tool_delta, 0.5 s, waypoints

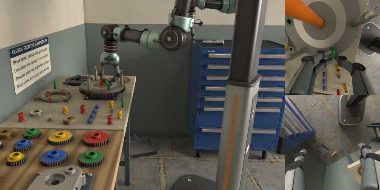R 283 228 1652, 0 100 0, -54 0 -84, 126, tips 0 -75 146, 12 74 147, -12 74 147. L -158 357 1233, -8 100 4, 100 8 -3, 2, tips 0 11 145, 12 -10 147, -12 -5 145. Base. Camera 455, 0 32 95, 100 -1 0

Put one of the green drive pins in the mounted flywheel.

R500500500t500500500i500500500m500500500 L499500512500500500498t500498499i500504498m500500500 B500500500
